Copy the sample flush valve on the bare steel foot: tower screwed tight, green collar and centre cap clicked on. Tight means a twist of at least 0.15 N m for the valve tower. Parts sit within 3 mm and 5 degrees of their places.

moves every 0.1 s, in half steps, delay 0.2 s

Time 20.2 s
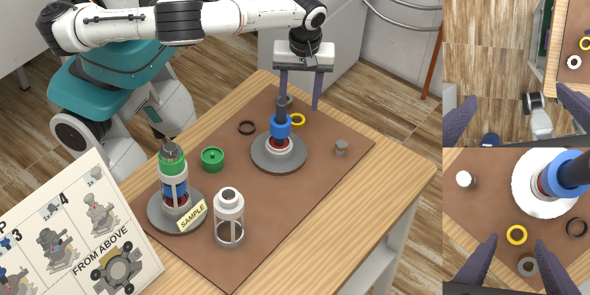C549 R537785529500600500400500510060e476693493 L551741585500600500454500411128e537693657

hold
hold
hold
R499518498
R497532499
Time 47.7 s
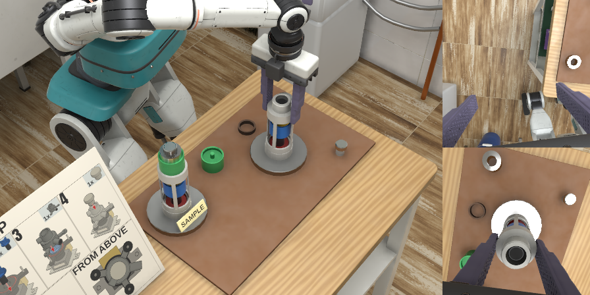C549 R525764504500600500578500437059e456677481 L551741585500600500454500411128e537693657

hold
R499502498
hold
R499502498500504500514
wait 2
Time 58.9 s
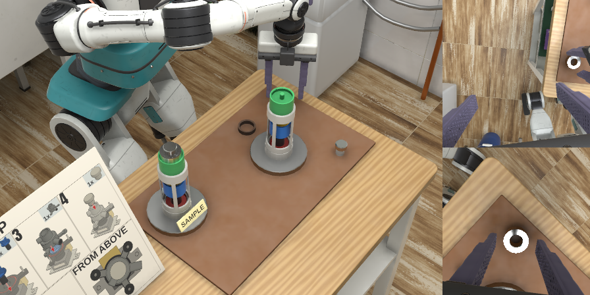C549 R530789544500600500599500490064e479696496 L551741585500600500454500411128e537693657

R499524498
hold
hold
R500500500
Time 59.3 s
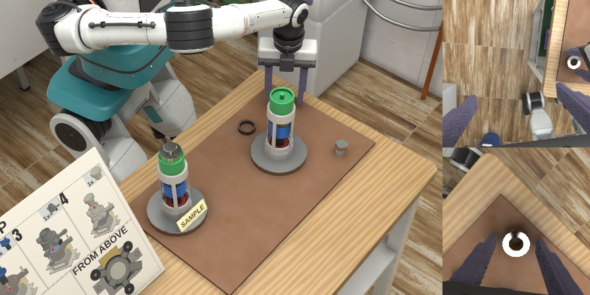C549 R530794544500600500599500490064e480698496 L551741585500600500454500411128e537693657

R500500500500500500460
R500500500500500500460
R500500500500500500460
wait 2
R500500500500500500460
R500496500500500500490
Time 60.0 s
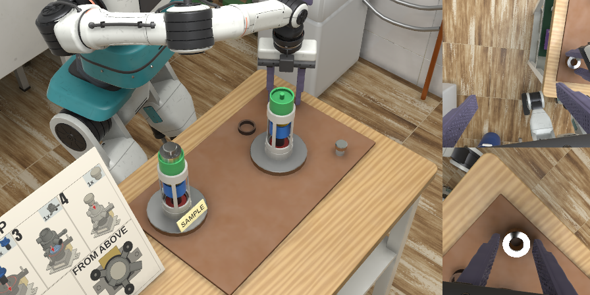C549 R530794544500600500599500490043e480698496 L551741585500600500454500411128e537693657

R499472498500500500490
R499442496500500500490
R500416490
R496400481
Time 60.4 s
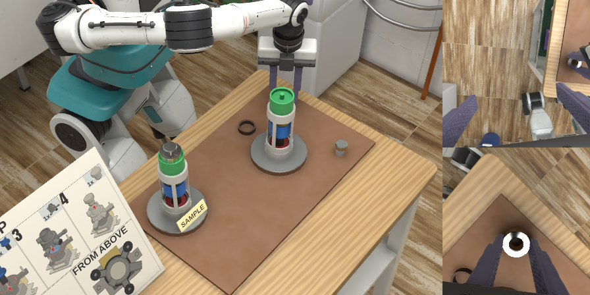C549 R530791544500600500599500490040e479697495 L551741585500600500454500411128e537693657

R496396469
R494398463
R493402454
R493406444
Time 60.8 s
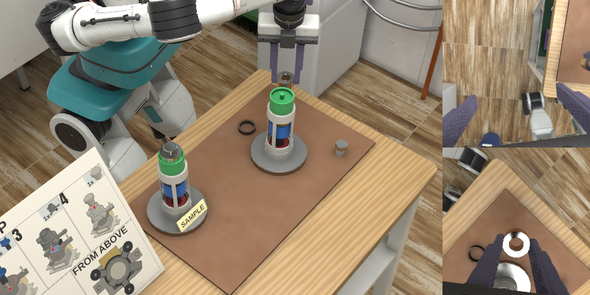C549 R530771539501600500599499490040e473688492 L551741585500600500454500411128e537693657

R491414434
R488426423
R486446410
R485466404
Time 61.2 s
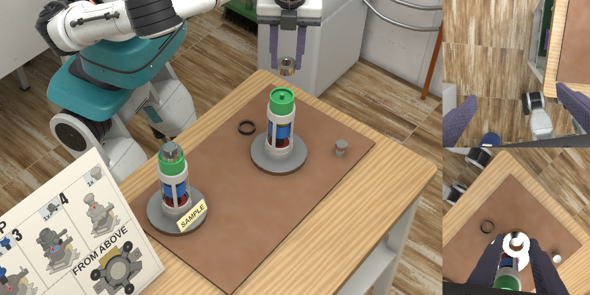C549 R528750527501600500599499490040e465681486 L551741585500600500454500411128e537693657

R488492416
R491510438498500501500e480506478
R497512468
R499504491
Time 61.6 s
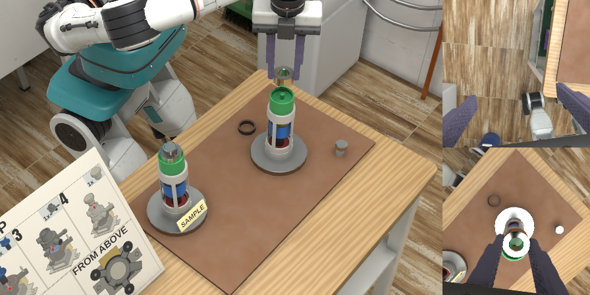C549 R525742508501600501599499490040e456681478 L551741585500600500454500411128e537693657

hold
R500500500
hold
R500504500
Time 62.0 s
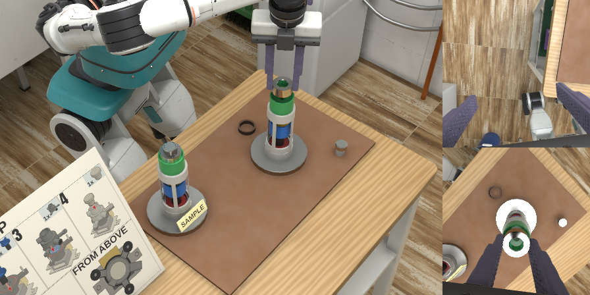C549 R525744504500600500599500490040e455681477 L551741585500600500454500411128e537693657

R500510500
R500514500
R500514500
R500512500
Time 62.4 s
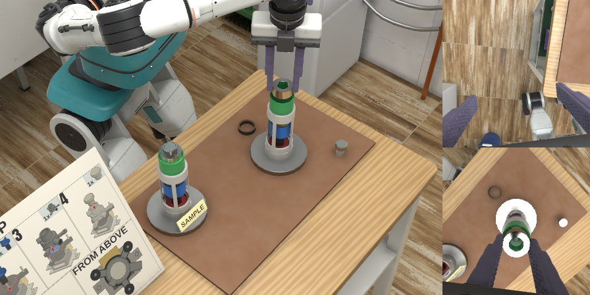C549 R525745504500600500599500490040e455681476 L551741585500600500454500411128e537693657

R500512500
R500512500
R500512500
R500508500
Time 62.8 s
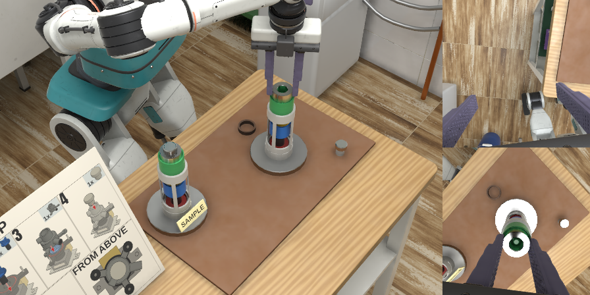C549 R525748504500600500599500490040e455682476 L551741585500600500454500411128e537693657

hold
hold
R500500500500500500515
hold
hold
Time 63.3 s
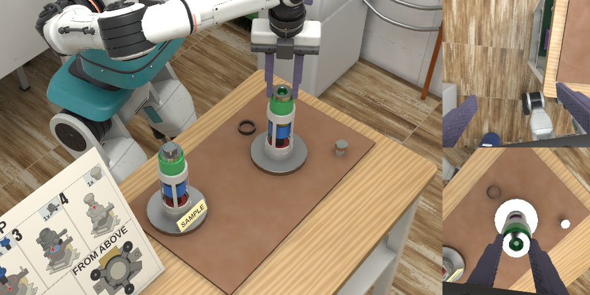C549 R525749504500600500599500490040e455683475 L551741585500600500454500411128e537693657

hold
R503486501
R506460501
R529450500
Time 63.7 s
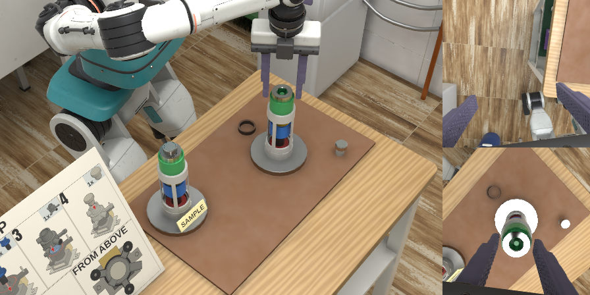C549 R525749504500600500599500490055e455683475 L551741585500600500454500411128e537693657

R566462501
R592496502
R598532501
R589562499
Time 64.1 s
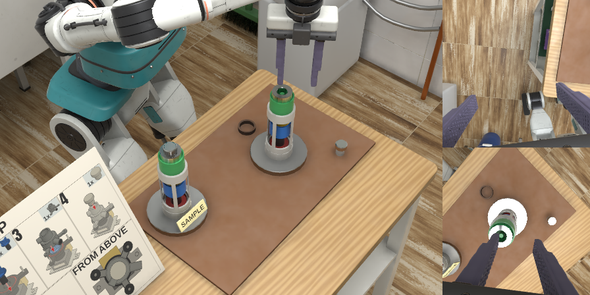C549 R534740504500600500599500490055e461682481 L551741585500600500454500411128e537693657

R578580500
R562592499
R548602499
R536608499
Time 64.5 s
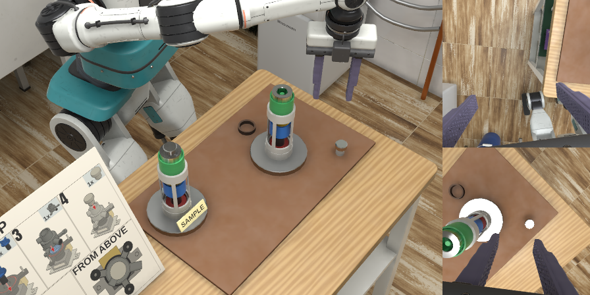C549 R552754505499600501599501490055e477693495 L551741585500600500454500411128e537693657

R526610499
R516600499
R509580499
R503550501
